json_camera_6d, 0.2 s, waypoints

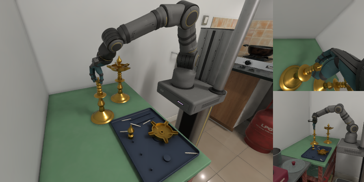R -183 -47 582, -4 88 48, -78 -32 53, 29, tips 8 20 104, 18 59 105, 3 63 106. Base. Camera 467, 4 -88 -48
{"arm": {"position": [-0.183, -0.047, 0.582], "rotation": [-0.622, 0.354, -0.698, -0.782, -0.323, 0.533], "gripper": 0.029, "thumb": [0.008, 0.020, 0.104], "index": [0.018, 0.059, 0.105], "middle": [0.003, 0.063, 0.106]}, "base": [0.000, 0.000, 0.000]}

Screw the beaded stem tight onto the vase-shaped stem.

{"arm": {"position": [-0.184, -0.047, 0.583], "rotation": [-0.596, 0.363, -0.716, -0.802, -0.310, 0.511], "gripper": 0.030, "thumb": [0.010, 0.018, 0.104], "index": [0.018, 0.060, 0.105], "middle": [0.003, 0.062, 0.106]}, "base": [0.000, 0.000, 0.000]}
